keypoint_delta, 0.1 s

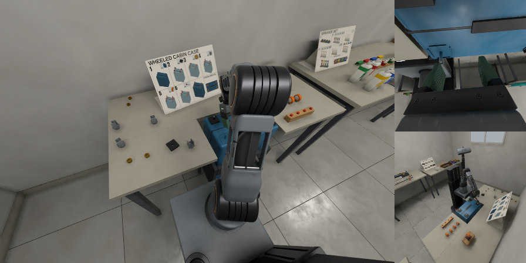R 174 511 458, 21 90 -38, 87 0 49, 70. Base. Head -22 52. Camera 612, 0 79 62, 100 0 0

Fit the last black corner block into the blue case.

R451496480494508514491509518 B500500500
